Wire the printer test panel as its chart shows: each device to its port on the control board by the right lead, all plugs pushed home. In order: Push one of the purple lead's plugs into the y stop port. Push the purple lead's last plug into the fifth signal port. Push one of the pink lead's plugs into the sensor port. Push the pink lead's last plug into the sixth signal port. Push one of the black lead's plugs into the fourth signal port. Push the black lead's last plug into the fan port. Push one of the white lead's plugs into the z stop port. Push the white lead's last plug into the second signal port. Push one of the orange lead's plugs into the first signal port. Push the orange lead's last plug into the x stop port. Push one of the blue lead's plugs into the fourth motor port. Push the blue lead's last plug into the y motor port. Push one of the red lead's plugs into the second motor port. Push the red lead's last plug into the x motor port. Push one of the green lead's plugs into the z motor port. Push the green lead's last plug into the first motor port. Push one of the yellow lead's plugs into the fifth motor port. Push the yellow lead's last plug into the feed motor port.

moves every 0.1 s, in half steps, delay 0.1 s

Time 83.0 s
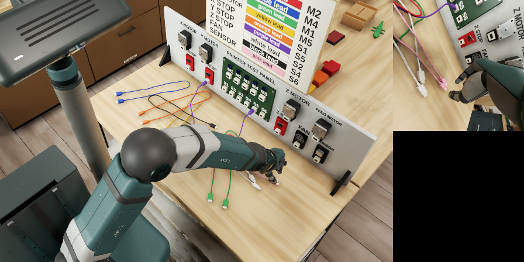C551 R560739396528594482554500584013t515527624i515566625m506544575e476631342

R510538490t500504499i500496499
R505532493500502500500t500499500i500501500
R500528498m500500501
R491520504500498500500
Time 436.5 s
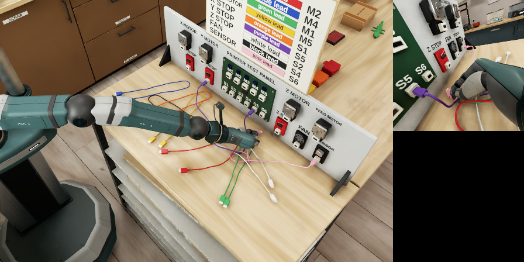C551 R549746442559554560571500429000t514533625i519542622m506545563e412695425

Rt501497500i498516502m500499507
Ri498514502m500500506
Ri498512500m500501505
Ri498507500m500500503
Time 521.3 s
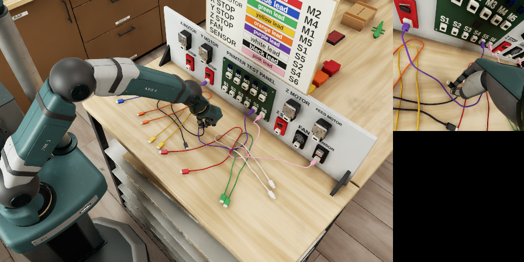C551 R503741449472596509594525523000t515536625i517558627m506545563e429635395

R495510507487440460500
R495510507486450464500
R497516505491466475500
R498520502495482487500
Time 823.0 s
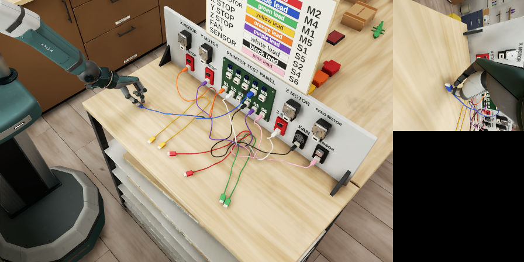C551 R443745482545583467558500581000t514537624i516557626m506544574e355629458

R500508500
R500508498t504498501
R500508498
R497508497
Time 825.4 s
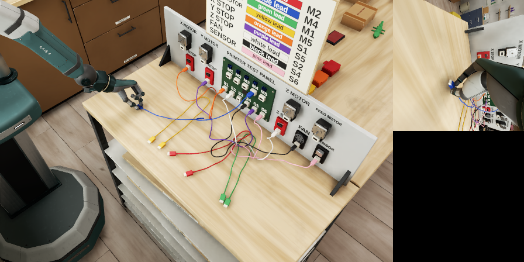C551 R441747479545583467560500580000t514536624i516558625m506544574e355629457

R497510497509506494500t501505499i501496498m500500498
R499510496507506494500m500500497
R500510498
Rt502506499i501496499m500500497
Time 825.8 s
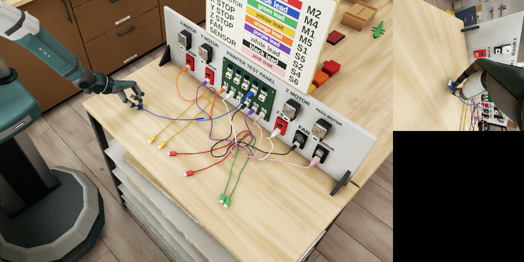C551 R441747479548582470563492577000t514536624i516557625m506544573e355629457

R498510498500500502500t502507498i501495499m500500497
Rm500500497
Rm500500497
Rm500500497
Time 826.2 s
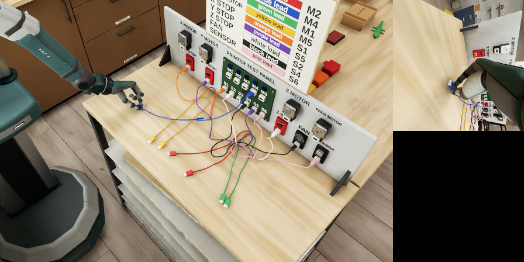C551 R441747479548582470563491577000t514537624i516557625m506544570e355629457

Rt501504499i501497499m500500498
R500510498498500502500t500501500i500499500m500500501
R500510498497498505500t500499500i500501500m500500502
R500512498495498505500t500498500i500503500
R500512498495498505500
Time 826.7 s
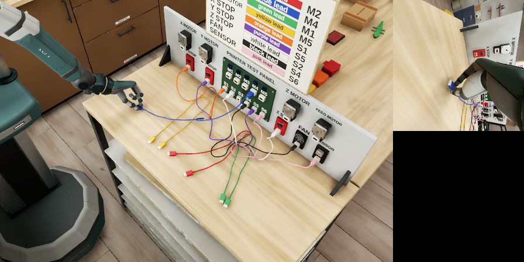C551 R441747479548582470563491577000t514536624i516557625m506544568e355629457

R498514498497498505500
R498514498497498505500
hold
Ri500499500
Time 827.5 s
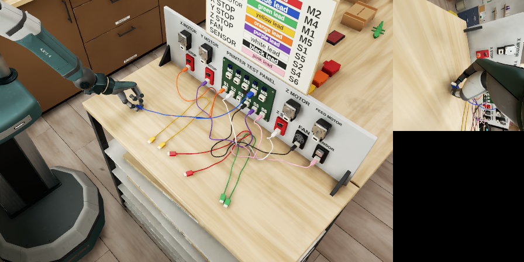C551 R441748479546583468562495578003t513535624i515561626m507544569e356629457

hold
Ri501497499
Rt502498501
hold
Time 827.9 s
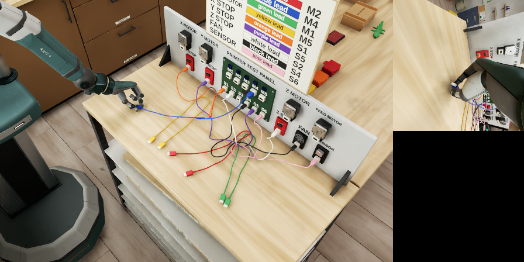C551 R441748479546583468562495578004t514534624i515560626m507544569e356629457

R500504498
Ri500498499
hold
hold
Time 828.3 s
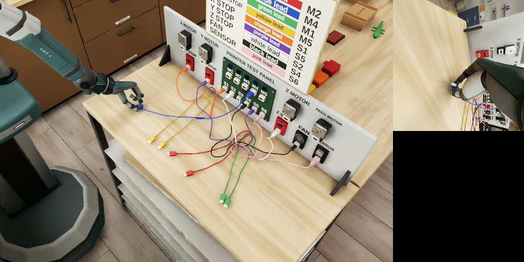C551 R441748479546583468562496578002t514534624i516559625m507544569e356629457

hold
Rt502492501i499504500m500500502
Rt503491501i499506500
Rt503490501i499507500m500500502
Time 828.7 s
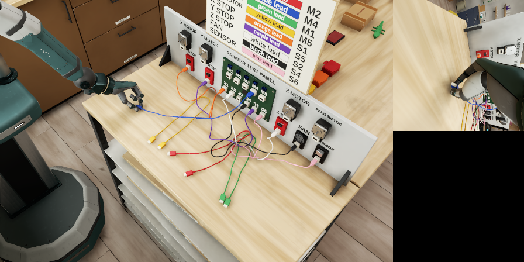C551 R441748479546583468562496578002t514534624i516558625m507544569e356629457

Rt503491501i499504501m500500502
R498504498498500502500t504492501i500502501
R500498500495496505500m500500502
R502490500490492508500
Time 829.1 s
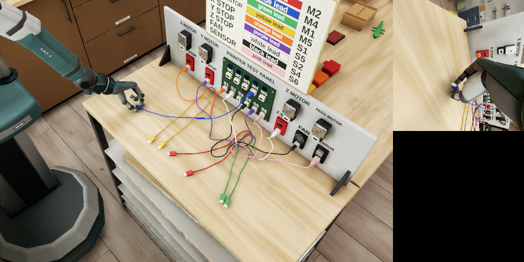C551 R441748479546583468562496579012t514528624i515565625m507544572e356629457

R504480501484488512500
R504472501484486512500t500503500m500499501
R504476501486488509500t498505500
R502484500492492508500
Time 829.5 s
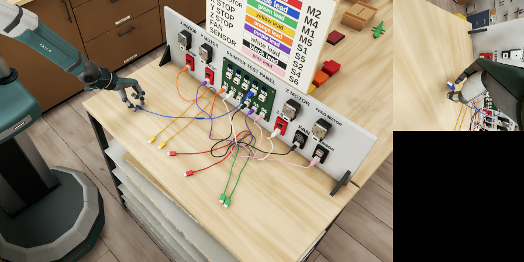C551 R441745478543583463556507582017t518523625i515565626m507544573e353628457

hold
R500496500t499502500
R500498500500500500500
hold
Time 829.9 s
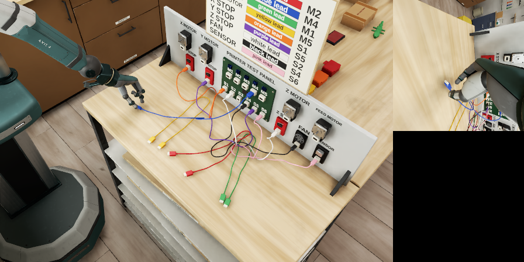C551 R442742478541582461552514584011t516528625i515565626m507543574e352627456

hold
hold
hold
hold
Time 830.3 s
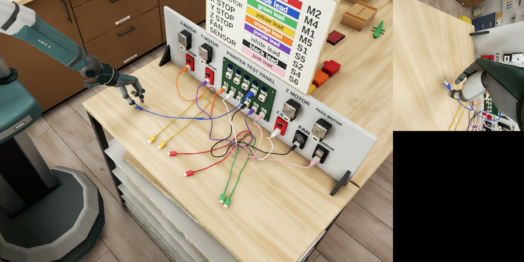C551 R442742478541582461552514584010t515529625i515565626m507543574e352627456

hold
hold
hold
hold
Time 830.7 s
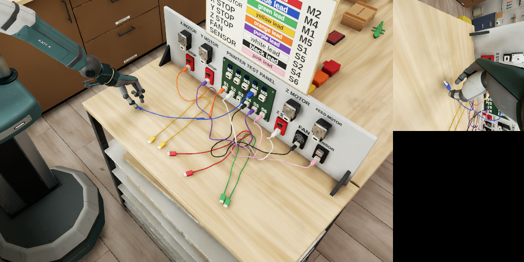C551 R442742478541582461552514584010t515529625i515565626m507543574e352627456

hold
hold
hold
hold
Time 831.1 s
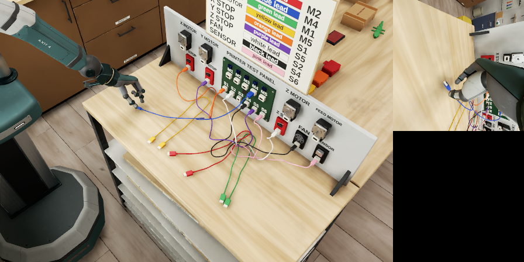C551 R442742478541582461552514584010t515529625i515565626m507543574e352627456

hold
hold
hold
hold
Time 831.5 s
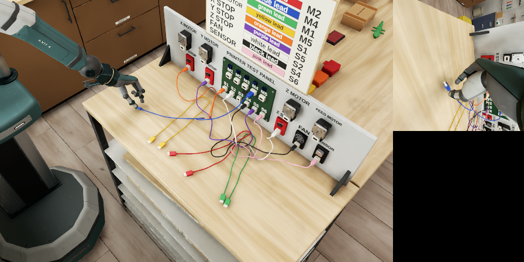C551 R442742478541582461552514584010t515529625i515565626m507543574e352627456

hold
hold
hold
R500500500
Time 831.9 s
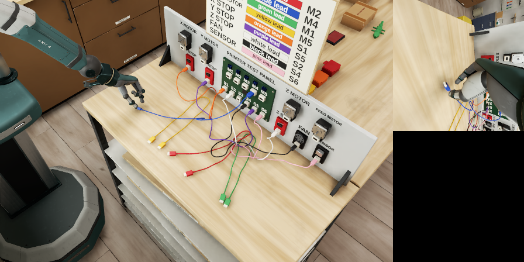C551 R442742478541582461552514584010t515529625i515565626m507543574e352627456

hold
hold
hold
hold
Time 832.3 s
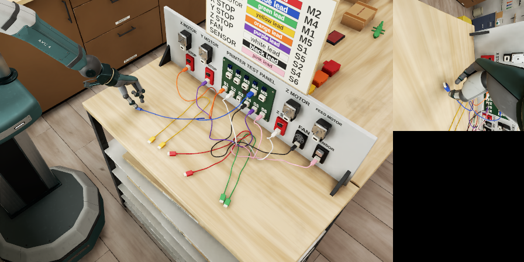C551 R442742478541582461552514584010t515529625i515565626m507543574e352627456

hold
hold
hold
hold
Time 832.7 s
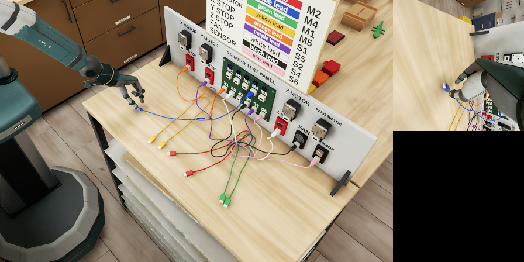C551 R442742478541582461552514584010t515529625i515565626m507543574e352627456

hold
hold
hold
hold
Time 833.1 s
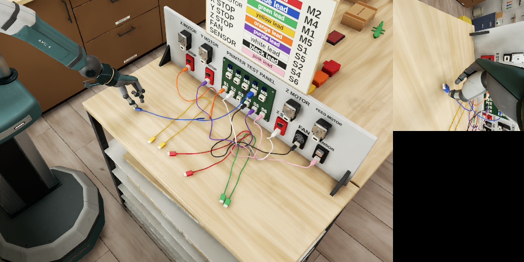C551 R442742478541582461552514584010t515529625i515565626m507543574e352627456

hold
hold
R500502500493494506500t500507500i500494500
R502502502488488509500
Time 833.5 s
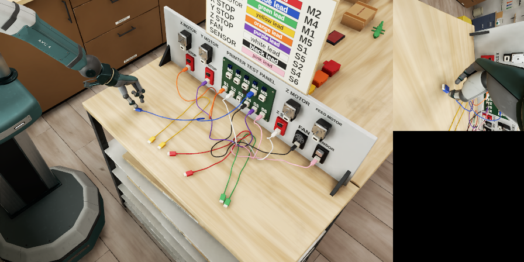C551 R442742478541582461552514584010t515529625i515565626m507543574e352627456

R503504505486486509500i501494500
R504506509490486508500t500505499i501495499
R504508509493492506500t500501500i500498500
R503508505
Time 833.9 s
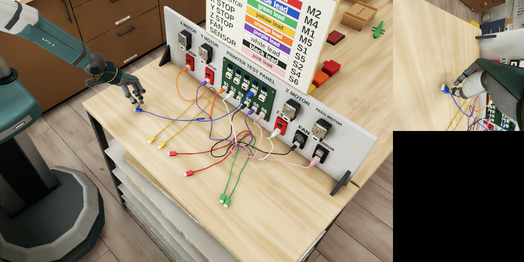C551 R442743479540581457543525587000t515536625i516558626m507543574e354628457

R500504502500498500500t500499500
hold
hold
R500500500
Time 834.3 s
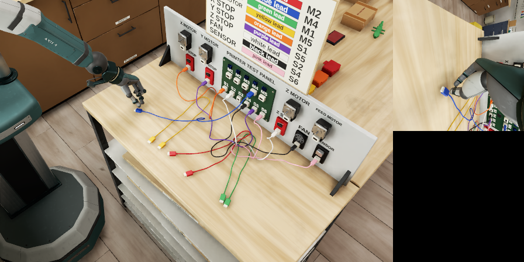C551 R443744480540581457541526587000t515536625i516558626m507543574e355629458

hold
hold
hold
R500500500500500500500
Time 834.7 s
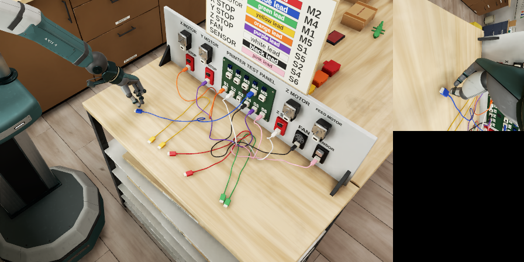C551 R443744480540581457541526587000t515536625i516558626m507543574e355629458

hold
hold
hold
hold
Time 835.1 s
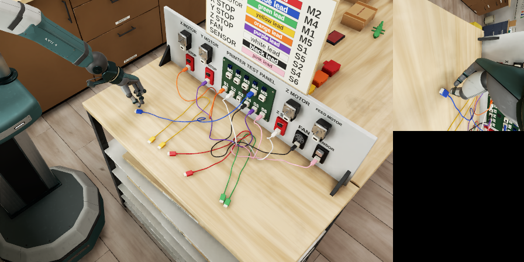C551 R443744480540581457541526587000t515536625i516558626m507543574e355629458

hold
R498498500
R487486505502500498500t500489500i500510500
R472472512503500497500
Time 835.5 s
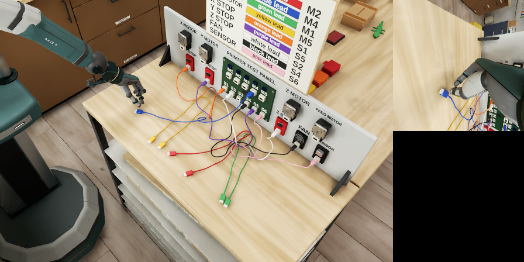C551 R442744480540581457541526587000t515536625i516558626m507543574e354629458

R451452521507500494500
R431442531511500494500i499504500
R409452544514498491500
R395468552518496490500
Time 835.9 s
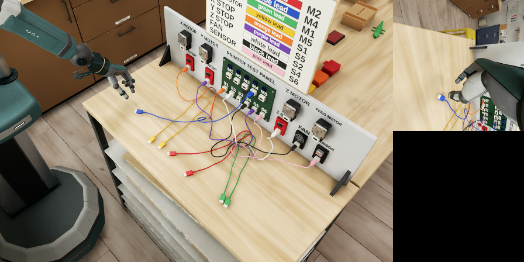C551 R431734486544582462542518589015t515525625i515568626m507543574e343622456

R399478553520496489500
R413480550519494492500
R435482541515494495500
R457486530510496498500
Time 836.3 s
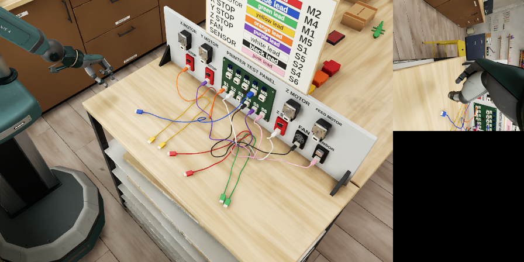C551 R413729495551582474540505592016t515525625i515568626m507543574e327616454

R479492517
R493498508502500502500
hold
hold
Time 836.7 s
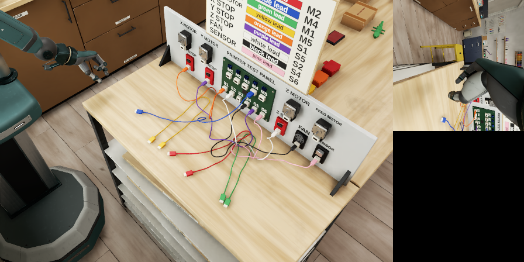C551 R408728499552583479538500592016t515525625i515568626m507543574e323615452

R498500500
hold
B504500500
B514500500
B529500500
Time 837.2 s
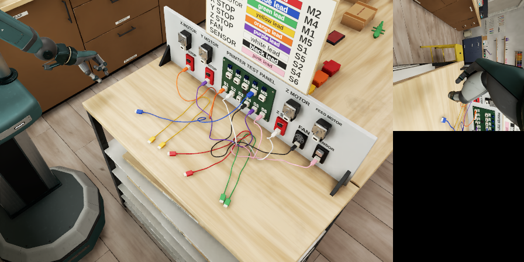C551 R408728498552583479538500592016t515525625i515568626m507543574e323615452

B543500500
B553500499
B559500499
B560500499
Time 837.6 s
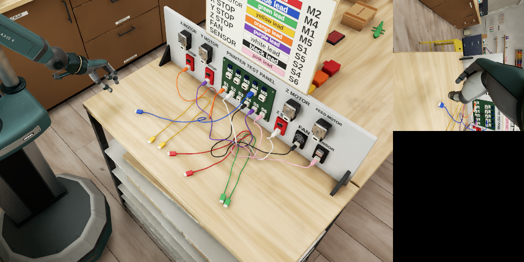C551 R421728484551583479539500592016t515525625i515568626m507543574e335615440

B556500500
B547500500
B535500500
B521500500
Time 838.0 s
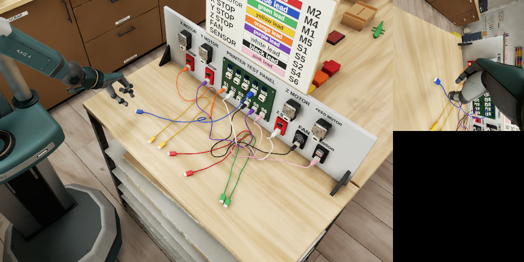C551 R437728468551583479539500592016t515525625i515568626m507543574e351615424

hold
hold
hold
hold
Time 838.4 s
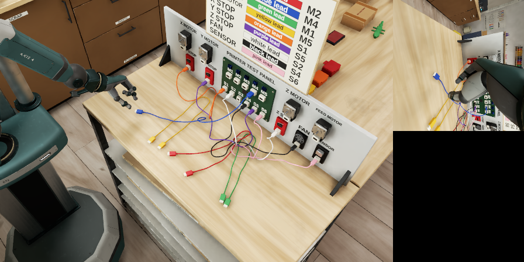C551 R439728466551583479539500592016t515525625i515568626m507543574e354615420

hold
R500500500
hold
hold
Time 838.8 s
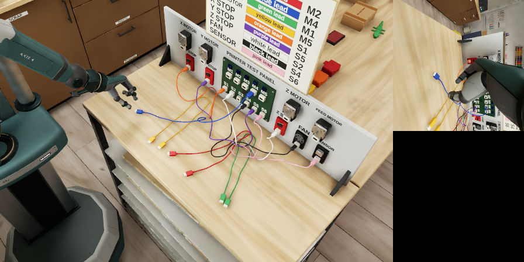C551 R439728466551583479539500592016t515525625i515568626m507543574e354615420

R502510508500498500500
R506520517
R509532525500496500500
R511538530500494500500
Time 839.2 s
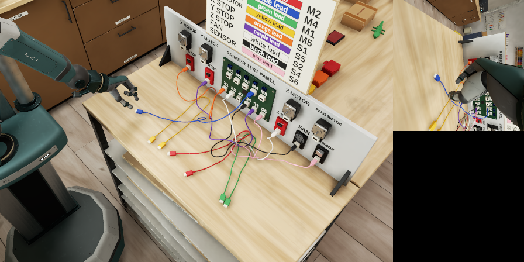C551 R440730468552583479538500593016t515525625i515568626m507543574e357616421

R510534527
R507526521500496500500
hold
R499502504
